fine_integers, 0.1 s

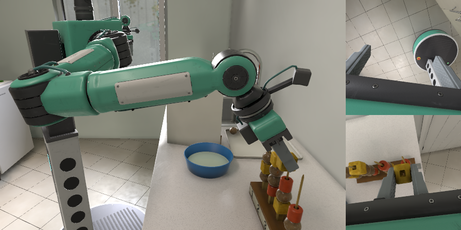R 177 -863 1158, 46 -34 -82, -58 -81 0, 26. L 442 514 1217, 0 0 -100, 0 -100 0, 110. Base. Camera -229 -1082 1409, 51 78 -36, 84 -55 -1
17730,-86263,115754,26955,-8697,8454,2569,44173,51357,121746,31411,7,-27,11000,0,0,0

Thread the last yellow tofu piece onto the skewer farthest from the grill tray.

18318,-86662,115695,26958,-8697,8459,2538,44171,51352,121750,31409,6,-13,11000,6,6,1
